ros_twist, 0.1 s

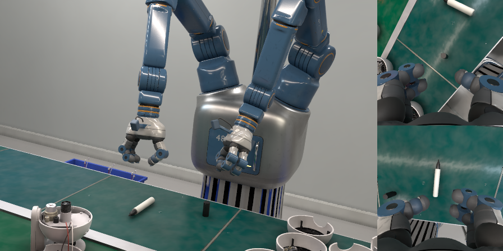R 503 -150 891, 25 8 -97, 5 -100 -7, 33, tips 0 -28 107, 15 27 109, -15 27 109. L 420 56 894, 46 -20 -87, -74 -62 -26, 45, tips 0 35 108, 15 -33 109, -15 -33 109. Camera 1521 415 1281, -89 -39 -24, -41 91 9

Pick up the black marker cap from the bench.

right_twist: {linear: {x: 0.028, y: 0.069, z: -0.133}, angular: {x: -0.21, y: 0.34, z: -0.13}}
right_gripper: {position: 0.031}
right_thumb: {thumb_x: 0.000, thumb_y: -0.003, thumb_z: 0.012}
right_index: {index_x: 0.000, index_y: 0.000, index_z: 0.000}
right_middle: {middle_x: 0.000, middle_y: 0.000, middle_z: 0.000}
left_twist: {linear: {x: 0.036, y: -0.047, z: -0.087}, angular: {x: 0.12, y: 0.17, z: 0.07}}
left_gripper: {position: 0.044}
left_thumb: {thumb_x: 0.000, thumb_y: 0.000, thumb_z: 0.000}
left_index: {index_x: 0.000, index_y: 0.000, index_z: 0.000}
left_middle: {middle_x: 0.000, middle_y: 0.000, middle_z: 0.000}
